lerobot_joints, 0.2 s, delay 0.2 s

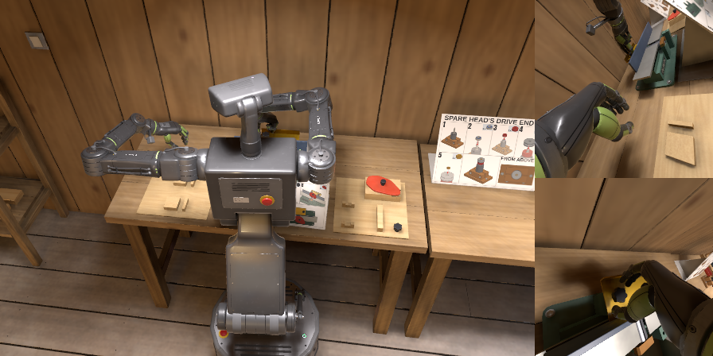R joints 94 4 -105 85 69 -98 129, 502 -1 150, -4 4 -100, 67 -74 -5, 48, tips 15 16 124, 24 78 125, 6 78 125, -10 40 63, -22 40 56. L joints 72 91 -86 104 137 -48 -72, 402 351 166, 13 -23 -97, -48 84 -26, 24, tips 15 -27 124, 21 -66 126, 5 -66 125, -13 -67 121, -27 -68 110. Torso joints 468. Base. Camera -1079 -141 1501, 69 6 -72, 5 -100 -3
{"right_j1.pos": 94.4, "right_j2.pos": 3.8, "right_j3.pos": -104.6, "right_j4.pos": 85.3, "right_j5.pos": 69.1, "right_j6.pos": -97.7, "right_j7.pos": 129.2, "right_grip.pos": 50, "right_thumb_x.pos": 14.6, "right_thumb_y.pos": 15.7, "right_thumb_z.pos": 124.5, "right_index_x.pos": 24.1, "right_index_y.pos": 78.4, "right_index_z.pos": 125.1, "right_middle_x.pos": 6.0, "right_middle_y.pos": 78.3, "right_middle_z.pos": 125.4, "right_ring_x.pos": -10.1, "right_ring_y.pos": 40.4, "right_ring_z.pos": 63.4, "right_little_x.pos": -22.0, "right_little_y.pos": 39.6, "right_little_z.pos": 55.8, "left_j1.pos": 72.3, "left_j2.pos": 90.7, "left_j3.pos": -85.8, "left_j4.pos": 104.2, "left_j5.pos": 137.0, "left_j6.pos": -48.0, "left_j7.pos": -71.6, "left_grip.pos": 25, "left_thumb_x.pos": 15.2, "left_thumb_y.pos": -27.1, "left_thumb_z.pos": 123.8, "left_index_x.pos": 20.9, "left_index_y.pos": -66.2, "left_index_z.pos": 125.7, "left_middle_x.pos": 4.5, "left_middle_y.pos": -65.8, "left_middle_z.pos": 124.8, "left_ring_x.pos": -12.7, "left_ring_y.pos": -66.7, "left_ring_z.pos": 121.3, "left_little_x.pos": -27.3, "left_little_y.pos": -68.4, "left_little_z.pos": 109.5, "t1.pos": 468.4, "forward.pos": 0.0, "left.pos": 0.0, "turn_left.pos": 0.0}

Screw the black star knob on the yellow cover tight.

{"right_j1.pos": 95.7, "right_j2.pos": 18.1, "right_j3.pos": -105.8, "right_j4.pos": 100.9, "right_j5.pos": 57.8, "right_j6.pos": -71.9, "right_j7.pos": 89.3, "right_grip.pos": 49, "right_thumb_x.pos": 14.1, "right_thumb_y.pos": 15.8, "right_thumb_z.pos": 124.5, "right_index_x.pos": 24.1, "right_index_y.pos": 77.3, "right_index_z.pos": 125.1, "right_middle_x.pos": 6.0, "right_middle_y.pos": 78.0, "right_middle_z.pos": 125.4, "right_ring_x.pos": -10.1, "right_ring_y.pos": 40.3, "right_ring_z.pos": 65.3, "right_little_x.pos": -21.4, "right_little_y.pos": 39.5, "right_little_z.pos": 59.1, "left_j1.pos": 72.3, "left_j2.pos": 90.7, "left_j3.pos": -85.7, "left_j4.pos": 104.0, "left_j5.pos": 137.1, "left_j6.pos": -48.1, "left_j7.pos": -71.7, "left_grip.pos": 25, "left_thumb_x.pos": 15.2, "left_thumb_y.pos": -27.2, "left_thumb_z.pos": 123.8, "left_index_x.pos": 20.9, "left_index_y.pos": -66.1, "left_index_z.pos": 125.7, "left_middle_x.pos": 4.5, "left_middle_y.pos": -65.9, "left_middle_z.pos": 124.8, "left_ring_x.pos": -12.8, "left_ring_y.pos": -66.3, "left_ring_z.pos": 121.2, "left_little_x.pos": -27.4, "left_little_y.pos": -68.5, "left_little_z.pos": 109.5, "t1.pos": 469.7, "forward.pos": -0.1, "left.pos": 0.0, "turn_left.pos": 0.0}
